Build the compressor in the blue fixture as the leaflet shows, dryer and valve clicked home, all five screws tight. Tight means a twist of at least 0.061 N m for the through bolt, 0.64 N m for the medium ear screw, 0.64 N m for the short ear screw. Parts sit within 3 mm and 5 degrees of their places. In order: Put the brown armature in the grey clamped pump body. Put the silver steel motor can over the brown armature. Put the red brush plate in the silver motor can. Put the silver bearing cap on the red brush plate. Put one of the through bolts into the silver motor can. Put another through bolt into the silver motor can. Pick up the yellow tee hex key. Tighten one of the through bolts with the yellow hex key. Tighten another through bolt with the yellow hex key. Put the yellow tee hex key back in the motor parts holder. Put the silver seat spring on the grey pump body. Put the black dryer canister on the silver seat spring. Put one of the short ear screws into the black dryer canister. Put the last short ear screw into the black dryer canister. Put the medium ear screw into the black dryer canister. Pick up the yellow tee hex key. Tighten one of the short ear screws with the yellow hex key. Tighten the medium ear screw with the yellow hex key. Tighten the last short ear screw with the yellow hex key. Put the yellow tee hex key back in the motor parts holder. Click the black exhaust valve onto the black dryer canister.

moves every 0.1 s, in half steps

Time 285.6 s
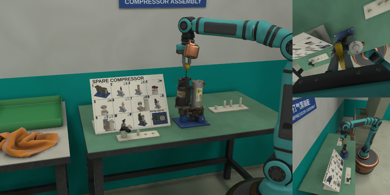C519 R558603662500600500599500515017

hold
hold
hold
R500498498
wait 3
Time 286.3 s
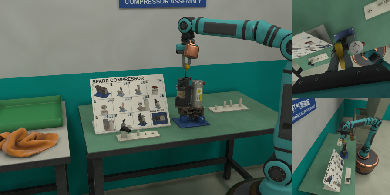C519 R558603662500600500599500516017

hold
R502498498
R502504498
R502508498
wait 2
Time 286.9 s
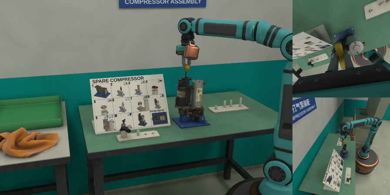C519 R558604662500600500599500516017

hold
R504500501500544500500
R504500499500588500500
R504500499500628500500
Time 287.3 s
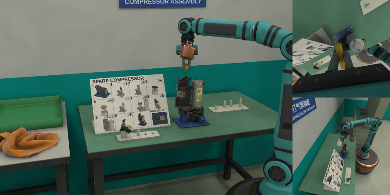C519 R558604662500600500600500491017

R504500498500644500500
R504500499500650500500
R504500499500652500500
R503500498500654500500
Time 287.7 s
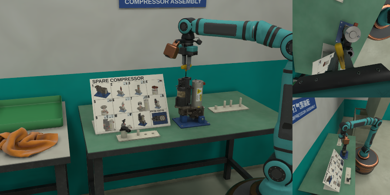C519 R558604662500600500564500423017

R503500497500654500500
R504500498500654500500
R503500499500652500500
R502500498500652500500
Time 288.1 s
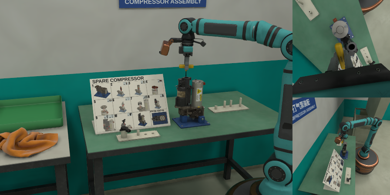C519 R558604662500600499488499401017

R502500498500652498500
R502500498502652498500
R501500497502654499500
R502500499502654499500
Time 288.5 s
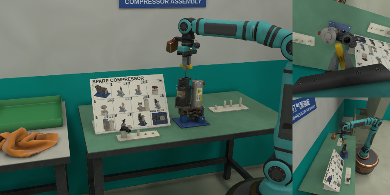C519 R558604661500600500420500440017

R501500499501654499500
R503500499500652500500
R503500499501652498500
R502500500500652498500
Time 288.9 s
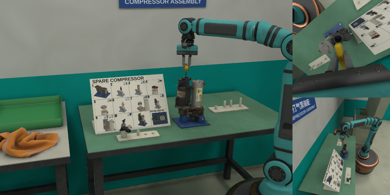C519 R558604661499600500401499516017

R502500500500652498500
R502500499499652498500
R502500499499652498500
R503500500500654500500
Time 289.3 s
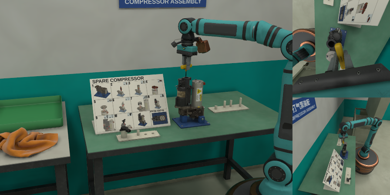C519 R558604662500600500443500582017

R503500500500654500500
R503500499500654500500
R502500499500652500500
R504498500500624500500
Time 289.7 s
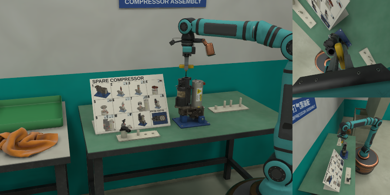C519 R558604662500600500521500598017

R504498500500580500500
R504494499
R502488499500514500500
R502486499500478500500
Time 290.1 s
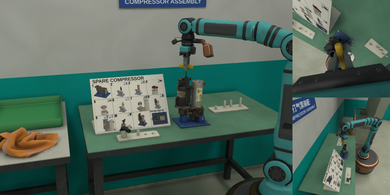C519 R558604662500600500544500590017

R502486499500430500500
R501490497500388500500
R501496497500362500500
R502496498500354500500
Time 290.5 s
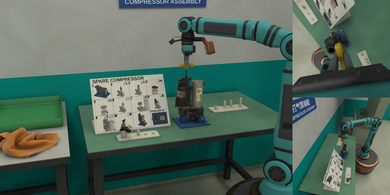C519 R558603662500600500490500600017

R502498498500350500500
R502496498502350500500
R503498499502348501500
R501498498502348501500
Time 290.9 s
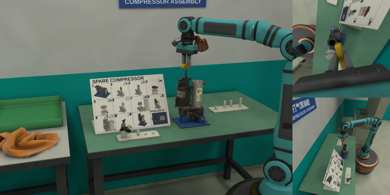C519 R558603662500600500428500570017

R503498497500348500500
R503498498500348500500
R504496499500348500500
R504496499500348502500
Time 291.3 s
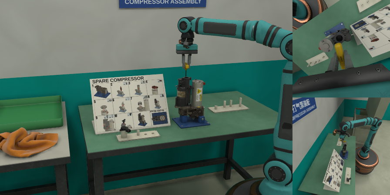C519 R558603661501600500400501496017

R502496498500350502500
R502498499500350502500
R503498499499350502500
R503498500500348500500
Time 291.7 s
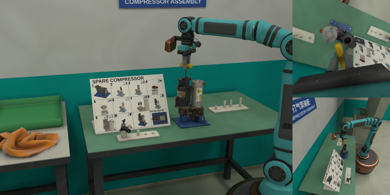C519 R558603661500600500442500419017

R504496499500348500500
R503496498500348500500
R504496499498348501500
R502498500498348500500
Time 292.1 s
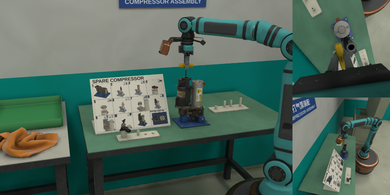C519 R558603661500600500519500402017

R502498500498348500500
R502498501500348500500
R503496499500348500500
R503496500500350500500
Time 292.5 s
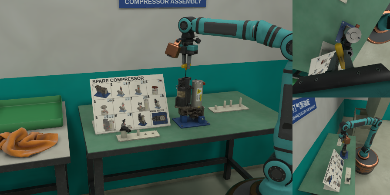C519 R558603662500600500584500446017

R503498500500350500500
R503500501500362500500
R502500499500402500500
hold
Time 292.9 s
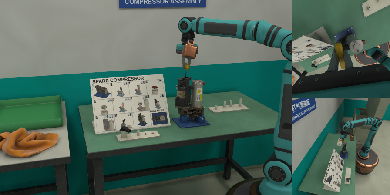C519 R558603662500600500599500511017

R502498498500478498500
hold
hold
R502496498500500500500
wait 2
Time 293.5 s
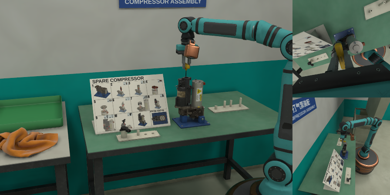C519 R558603662500600500599500516017

R502498498
hold
R502504498
R502508498
R502508498
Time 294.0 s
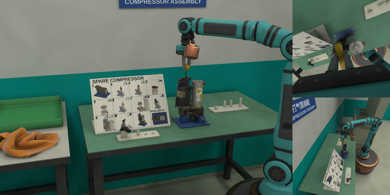C519 R558604662500600500599500516017

hold
hold
R504500501500544500500
R504500501500590500500
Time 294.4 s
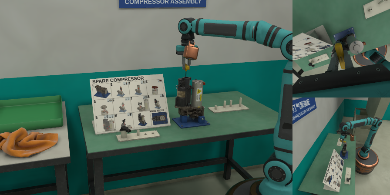C519 R558604662500600500600500508017

R504500501500630500500
R504500500500646500500
R504500499500650500500
R504500499500652500500
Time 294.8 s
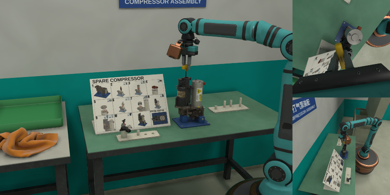C519 R558604662500600499578500437017

R503500498500652500500
R503500497501652499500
R502500497501652498500
R503500497501652498500
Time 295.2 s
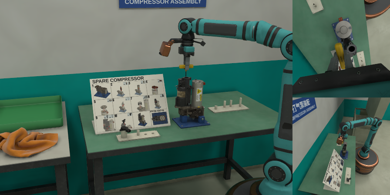C519 R558604662500600499509499400017

R502500498500652500500
R502500498500652500500
R502500498502654500500
R501500497501654497500
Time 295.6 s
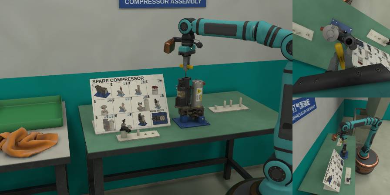C519 R558604662500600499442499419017

R502500499502654499500
R503500500500652500500
R503500499500652500500
R503500499501652498500
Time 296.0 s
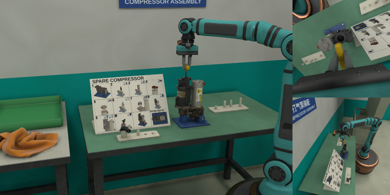C519 R558604662499600500400499496017

R502500498500652498500
R502500500500652498500
R502500499499654498500
R503500501499654498500
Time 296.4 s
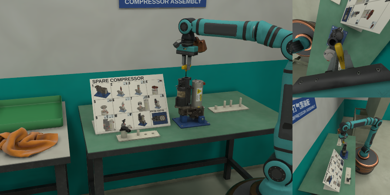C519 R558604662499600500428500570017

R503500500499654498500
R503500500498652499500
R503500499498652499500
R502500499500652500500
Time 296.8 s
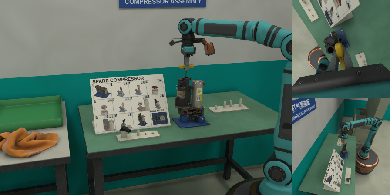C519 R558604662500600500501500600017

R502498498500624500500
R504498500500582500500
R504494499
R504488498
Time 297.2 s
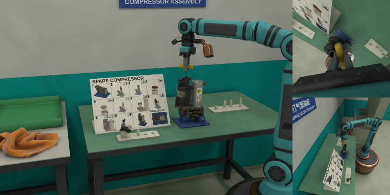C519 R558604662500600500544500590017

R502486499500476500500
R501486497500430500500
R501490497500386500500
R499496498500362500500
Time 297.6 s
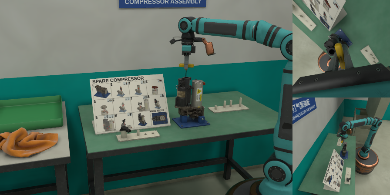C519 R558603662500600500510500600017

R502496498502354500500
R502498498502352500500
R502498498502350500500
R503498499500348500500
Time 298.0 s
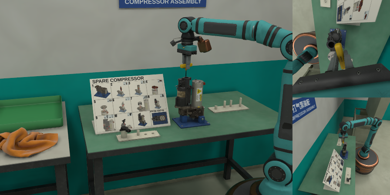C519 R558603661500600500436500577017

R503496499500348500500
R501496499500348500500
R503496498501348502500
R503498497501348502500
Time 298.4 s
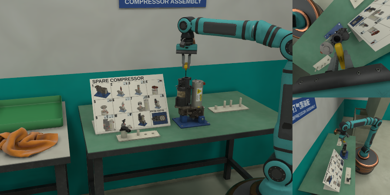C519 R557603661501600500400501506017

R504498497500348502500
R504498498500350500500
R502496499500350500500
R503496499500350500500
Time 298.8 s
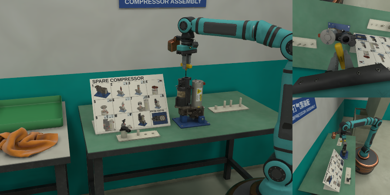C519 R558603661501600500426501432017

R503496500499348502500
R504498499499348501500
R504498500498348501500
R504498499500348500500
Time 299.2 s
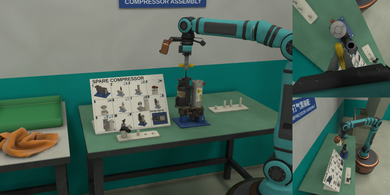C519 R558603661500600500498500400017

R502496500500348500500
R502496500500348500500
R502496501500348500500
R503498499500348500500
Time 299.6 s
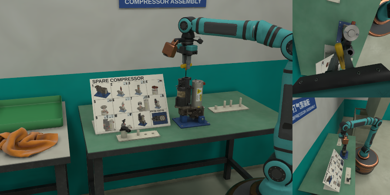C519 R558603662500600501571500430017

R503498500498350499500
R503498500499350498500
R503500501499362498500
R502500499500402500500
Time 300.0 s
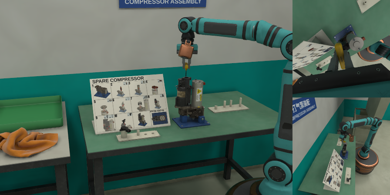C519 R558603662500600500600500500017

hold
R502498498500478500500
hold
hold
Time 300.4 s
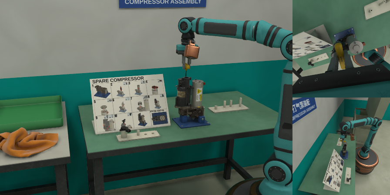C519 R558603662500600500599500516017

hold
hold
R502502498
R502508498
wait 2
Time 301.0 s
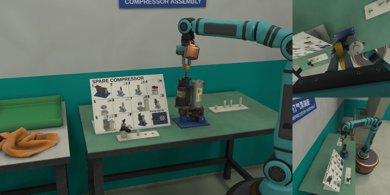C519 R558604662500600500599500516017

R502500498
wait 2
R502500500500544500500
R504500501500590500500
R504500499500630500500
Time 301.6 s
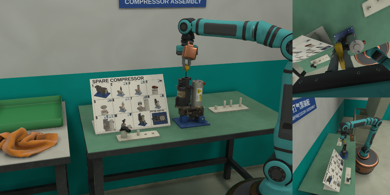C519 R558604662500600500600500500017

R504500498500646500500
R504500497500650500500
R504500499500652500500
R503500498500652500500
